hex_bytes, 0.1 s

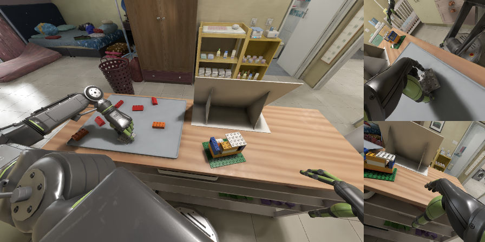R 406 436 97, -24 91 34, 24 -29 93, 96, tips 15 -12 123, 21 106 124, 4 106 125, -13 107 122, -28 104 102. L -276 485 354, 0 100 0, -89 0 46, 50, tips 15 -2 124, 15 -90 125, 6 -44 74, -10 -40 66, -22 -39 59. Base. Head 33 47. Camera 509, 0 73 68, 100 0 0

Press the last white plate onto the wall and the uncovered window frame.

8008008008008008000008008008008008008008008008008008008008008008008027FB8018108037FE7B3800800800800800800800800800800800800800800800800800800800800
